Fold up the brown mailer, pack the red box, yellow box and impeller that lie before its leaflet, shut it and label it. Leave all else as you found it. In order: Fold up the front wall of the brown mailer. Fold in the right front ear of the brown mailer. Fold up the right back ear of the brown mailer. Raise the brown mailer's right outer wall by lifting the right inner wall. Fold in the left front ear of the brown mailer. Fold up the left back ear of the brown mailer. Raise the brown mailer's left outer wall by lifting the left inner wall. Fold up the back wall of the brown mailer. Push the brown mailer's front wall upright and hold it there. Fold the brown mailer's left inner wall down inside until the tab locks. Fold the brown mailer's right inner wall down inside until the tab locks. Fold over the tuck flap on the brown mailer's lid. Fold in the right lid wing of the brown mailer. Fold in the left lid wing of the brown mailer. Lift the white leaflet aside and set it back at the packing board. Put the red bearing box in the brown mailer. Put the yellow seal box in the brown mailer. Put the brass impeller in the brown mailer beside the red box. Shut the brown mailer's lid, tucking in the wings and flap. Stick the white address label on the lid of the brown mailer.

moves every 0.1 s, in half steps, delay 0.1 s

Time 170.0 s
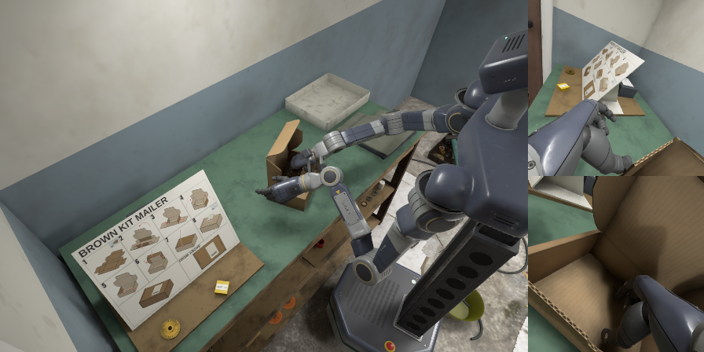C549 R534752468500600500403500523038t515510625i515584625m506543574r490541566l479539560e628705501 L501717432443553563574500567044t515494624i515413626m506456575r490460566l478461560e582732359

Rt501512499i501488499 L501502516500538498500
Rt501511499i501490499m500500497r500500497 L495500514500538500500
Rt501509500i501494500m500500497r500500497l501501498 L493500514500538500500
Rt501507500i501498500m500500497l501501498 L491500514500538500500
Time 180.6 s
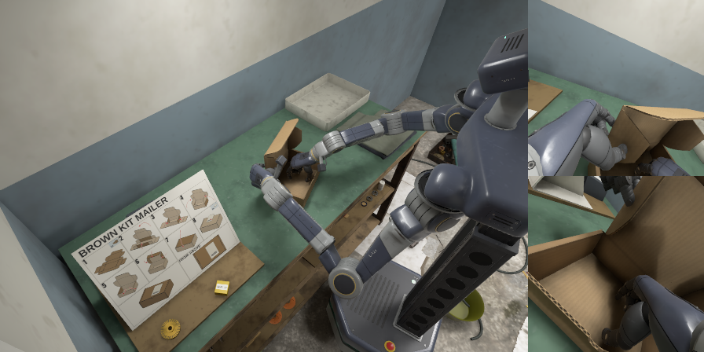C549 R534752468500600500403500523037t514511624i515582625m506543573r490541565l478539558e628705501 L503714447536553577591499458016t515476623i516434625m507456570r491460563l478460557e558717343

L497484474e501492482
L500494492i500502499
Lt500499500
Lt500501501i500498501m500500504r500500503l501501503
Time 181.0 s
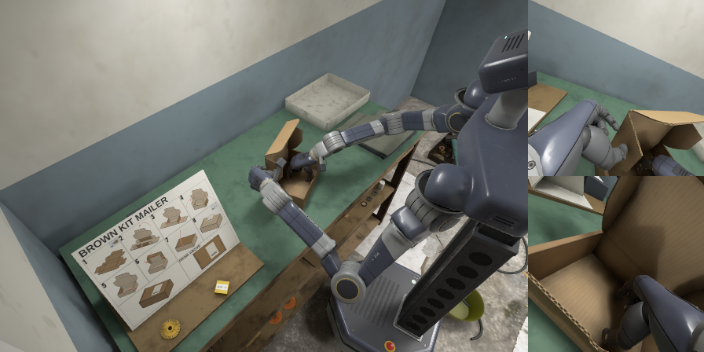C549 R534752468500600500403500523037t514511624i515582625m506543573r490541565l478539558e628705501 L502712443536553577591500458015t515476623i515436624m507456570r491460563l478460557e558716341

L500500500t500498500i500500501m500500502r500500502l500500502
L492494490t500500501i500498501m500500502
L487486477t500502500i500495500m500500501l500500501
L487480467t499505501i499492500r500500501
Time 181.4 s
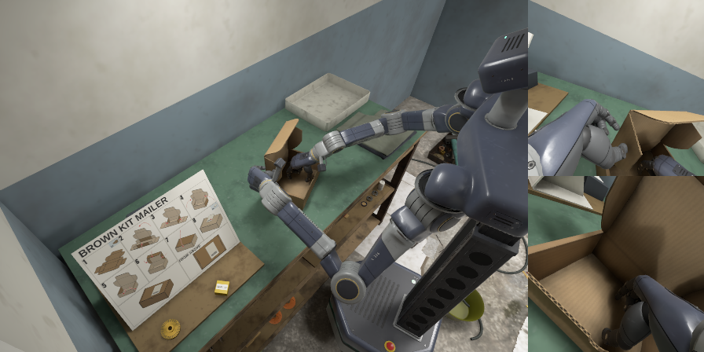C549 R533752468500600500403500523037t514511624i515582625m506543573r490541565l478539558e628705501 L501710441536553577591500458016t515476624i516433625m507457573r491460565l478460559e557716340

L491478464i499493500
L496474458
L502474458i500498500
L503484474
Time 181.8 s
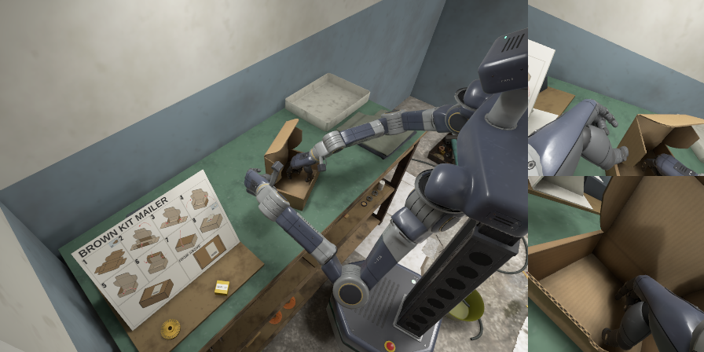C549 R533752468500600500403500523037t514511624i515582625m506543573r490541565l478539558e628705501 L500705432536553577591500458024t515480625i515426625m507457574r491460566l479461560e558715336

hold
L500500500
L500500502
R506518500m500500501l501500501 L498494500498498500500t500504500i500497500
R506494500i500501501 L486462497490488496500t500509500i500492500
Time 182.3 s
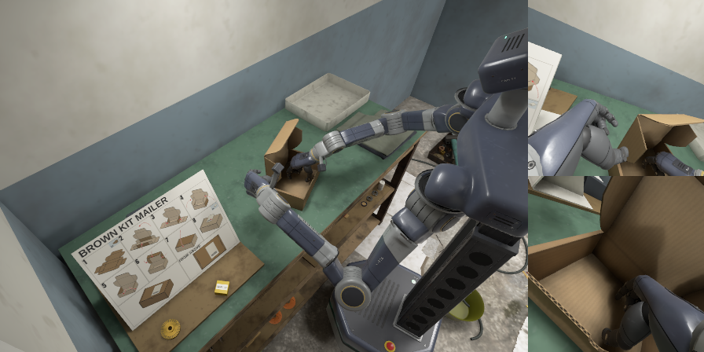C549 R534752468500600500403500523037t514511624i515582625m506543573r490541565l478539558e628705501 L500704431536553577591499458024t515481625i515426625m507457574r491460566l479461560e558714336

R506466500t500499500i500502500m500500501r500500501 L474428495480480493500i500492500e437434484
R506440502t500498500i500502500m500500501l500500501 L472412493476478491500e423410485
R512428498 L474408491476476491500e426400497
R526424499 L472408493476474491500e434398508
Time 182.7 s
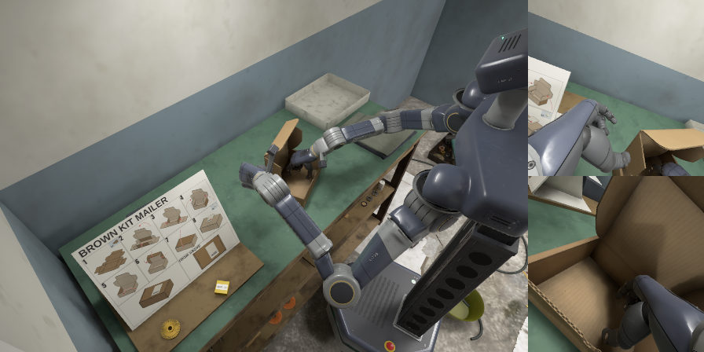C549 R534743468500600500403500523038t515510624i515584625m506543574r490541566l479539559e627702503 L493690429528562573595489472037t515489625i515417625m507457574r491460566l479461560e544697333

R538426499 L470410493476474491500e437390520
R546426500 L470412495476476489500e445386528
R546432500 L470410495476476491500e455382534
R530458499 L470410493476476491500e467384539
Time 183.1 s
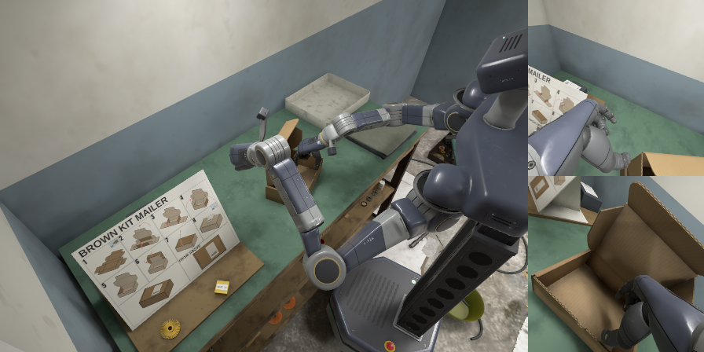C549 R542727468500600500403500523039t515510624i515584625m506543574r490541566l479539560e630698508 L486671428520573566597479494037t515489625i515417625m507457574r491460566l479461560e532672338

L470412493476476491500
L470412495476476491500
R502500500 L472418495478478491500
L486448497486486495500
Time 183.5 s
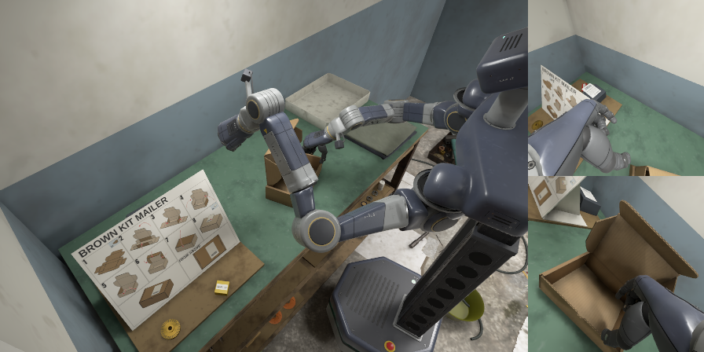C549 R544724468500600500403500523039t515510624i515584625m506543574r490541566l479539560e630697508 L478652426515582555595473516037t515489625i515417625m507457574r491460566l479461560e528648350

L498482498
hold
hold
hold
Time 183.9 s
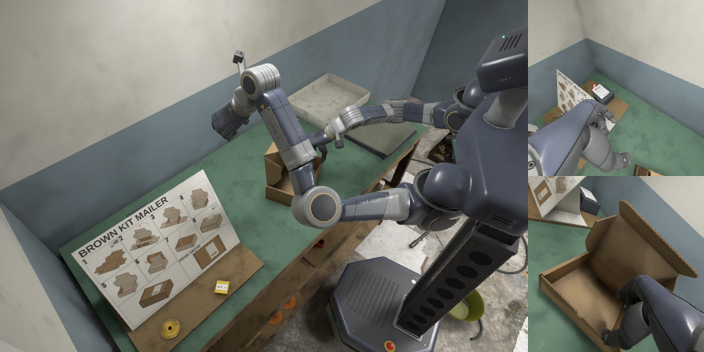C549 R545724468500600500403500523039t515510624i515584625m506543574r490541566l479539560e630697508 L477648425514584552594472521037t515489625i515417625m507457574r491460566l479461560e529646352

hold
R504500500
R506498498 L506500500
hold
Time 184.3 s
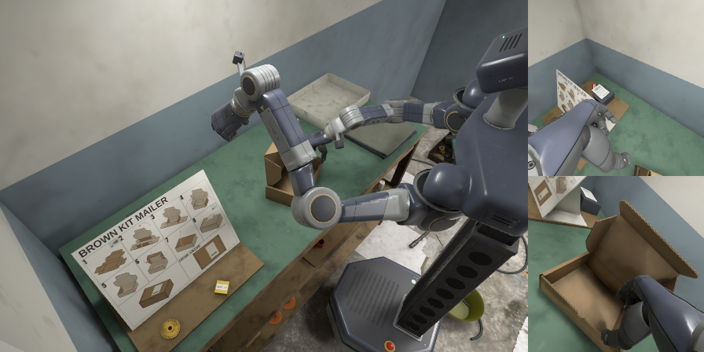C549 R545724468500600500403500523039t515510624i515584625m506543574r490541566l479539560e630697508 L477648425514584552594472520037t515489625i515417625m507457574r491460566l479461560e529646351

L504498498
R502500500
hold
R505484484496500498500t500509500i500491500
R506454456486502495500t500512500i500487500
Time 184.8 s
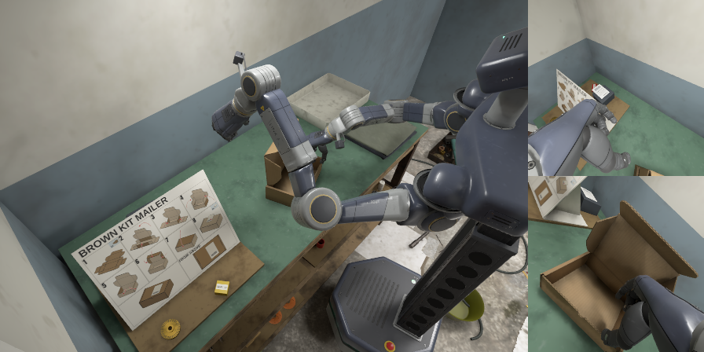C549 R545723468501600499403501523039t515510624i515584625m506543574r490541566l479539560e629696508 L477648425514584552594472521037t515489625i515417625m507457574r491460566l479461560e529646351

R506432436480502493500t500512500i500487500
R509428428478502491500t501499500i501499500e443466484
R509430428478504489500t501508499i501491499m500500499r500500499l500500499e443464482
R509428430478504489500t500501500i500497500m500500501r500500501l501500500e445466476
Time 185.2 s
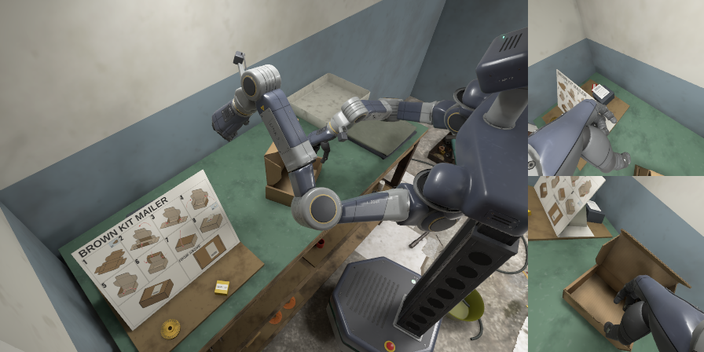C549 R546709453506599485403509524024t515519624i515573625m506543574r490541566l479539560e617690505 L477648425514584552594472521037t515489625i515417625m507457574r491460566l479461560e529646351

R508444448482502493500t500504500
R505474476t500506499i500494499m500501500r500499500
Rt501520495i502481495m500500497r500500497l500500498
Rt500504499i500496499m500500499r500500499l499500500
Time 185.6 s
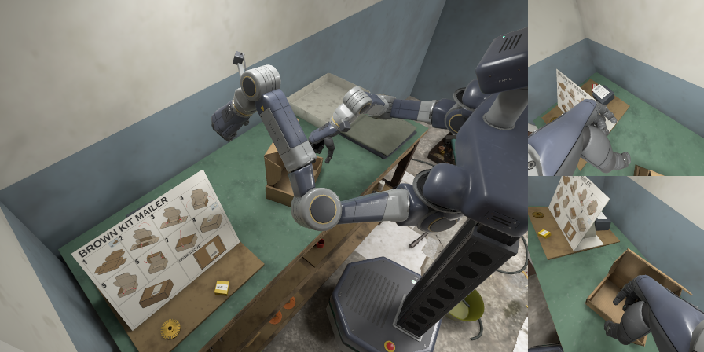C549 R547700444510596476404516524014t515526624i515566625m506544574r490540566l479539560e612687502 L477648425514584552594472520037t515489625i515417625m507457574r491460566l479461560e529646351

Rt499495502i499507502m500500501r500500501
R504500500t499489503l500500501
hold
Le495508514
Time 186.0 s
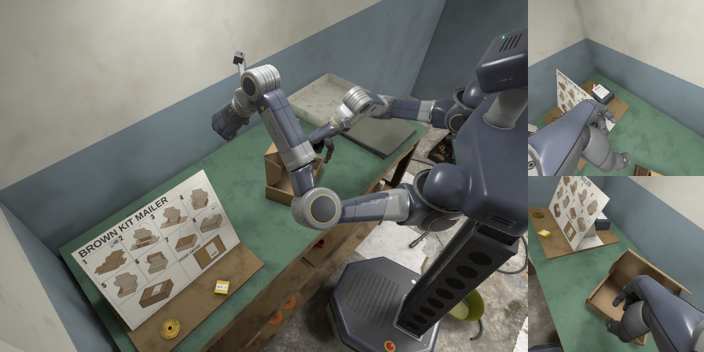C549 R547700444510596475404516524015t515526624i515568626m506544574r490540566l478539559e612687502 L477648425514584552594472520037t515489625i515417625m507457574r491460566l479461560e529646351

Le493520522
Le493528528
Le495524524
hold
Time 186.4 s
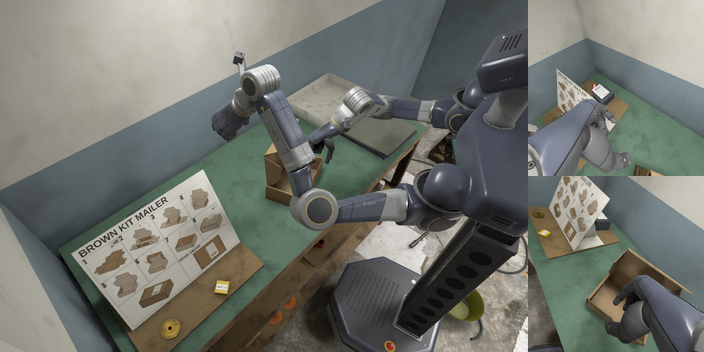C549 R547700444510596475404516524017t515525624i515569626m506544574r490540566l479539559e612687502 L477648425514584552594472520037t515489625i515417625m507457574r491460566l479461560e527651356

hold
hold
B500502498
B499507495
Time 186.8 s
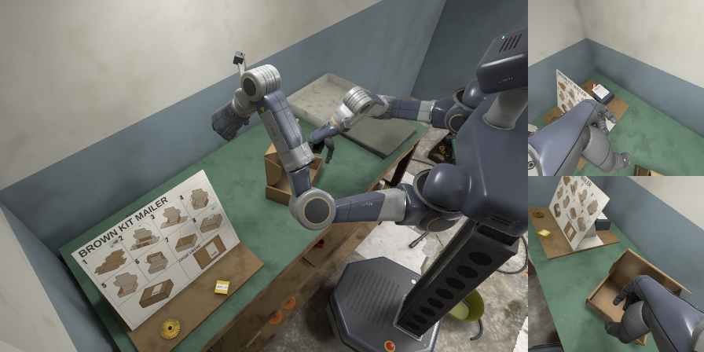C549 R547700444510596475404516524017t515525624i515569626m506544574r490540566l479539559e612687502 L477648425514584552594472520037t515489625i515417625m507457574r491460566l479461560e527651356

B498515490
B498522484
B498529479
B497535475
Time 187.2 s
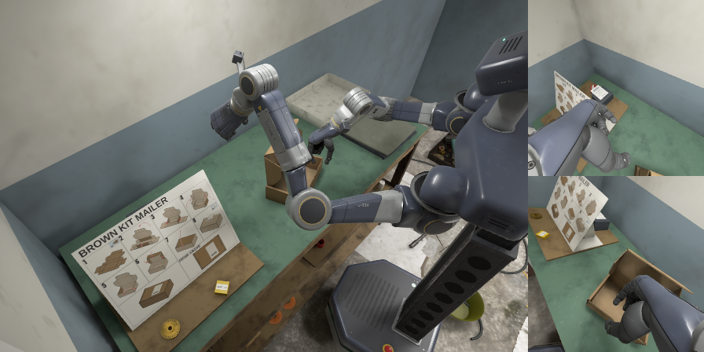C549 R546700442509596475405516528017t515525624i515569626m506544574r490540566l479539559e613687495 L475648426515584552595472517037t515489625i515417625m507457574r491460566l479461560e521651353

B496540471
B496545467
B496550464
B496555460
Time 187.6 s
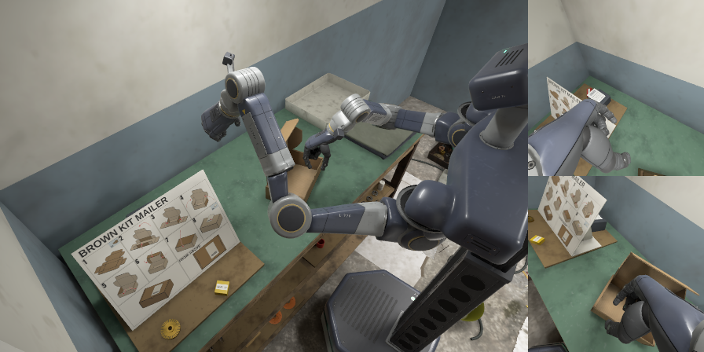C549 R542700435506596474408516536017t515525624i515569626m506544574r490540566l479539559e613687481 L470648425520584550596472508037t515489625i515417625m507457574r491460566l479461560e508651349

B496558458
B496561456
B496563454
B495565452
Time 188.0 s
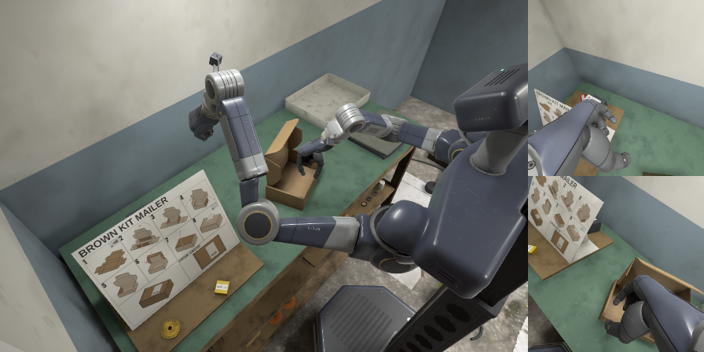C549 R534700426503596474414516548017t515525624i515569626m506544574r490540566l479539559e611687462 L461648426527584547596472496037t515489625i515417625m507457574r491460566l479461560e489651345

B495566452
B495566452
B496565453
B496564454
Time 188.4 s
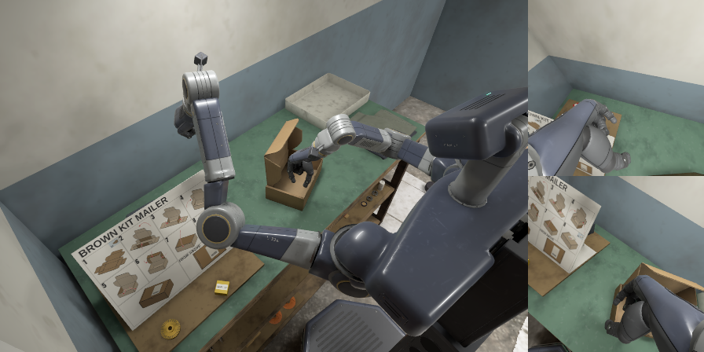C549 R525700417499596474422516560017t515525624i515569626m506544574r490540566l479539559e606687442 L453648427533584543594472481037t515489625i515417625m507457574r491460566l479461560e469651344

B496562455
B496559457
B496555460
B496550463
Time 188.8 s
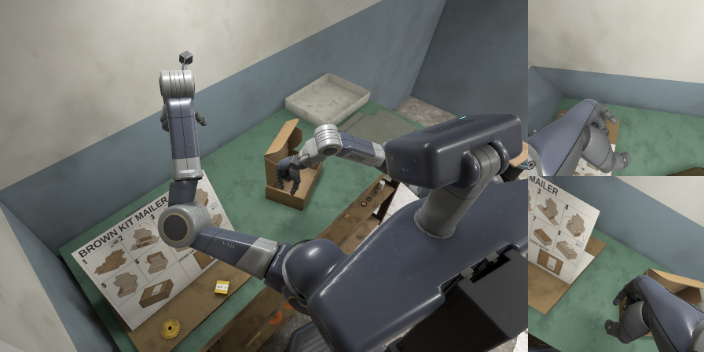C549 R515700410496596474431516570017t515525624i515569626m506544574r490540566l479539559e599687424 L445648431539584538591472469037t515489625i515417625m507457574r491460566l479461560e450651346

B496546466
B496541470
B497535475
B498529479
